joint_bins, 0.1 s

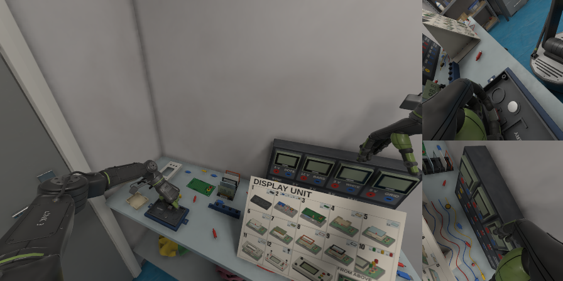R joints 106 34 -76 42 87 -98 -15, 598 -334 369, -30 -14 -94, 86 39 -34, 96, tips 15 -12 123, 21 106 124, 4 106 125, -13 107 122, -28 104 102. L joints 73 56 -98 61 134 -71 -108, 473 362 18, 2 -3 -100, 12 99 -3, 9, tips 18 -30 107, 18 -62 108, 6 -45 64, -10 -42 58, -22 -41 52. Torso joints 430. Base. Head 19 28. Camera 111 31 627, 83 29 -47, 33 -94 0

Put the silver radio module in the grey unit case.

128 128 128 128 128 128 128 255 128 128 128 128 128 128 128 128 128 128 128 128 128 128 128 130 135 124 141 127 144 125 0 128 128 128 128 128 128 128 128 128 128 128 128 128 128 128 128 128 128 128 128 128
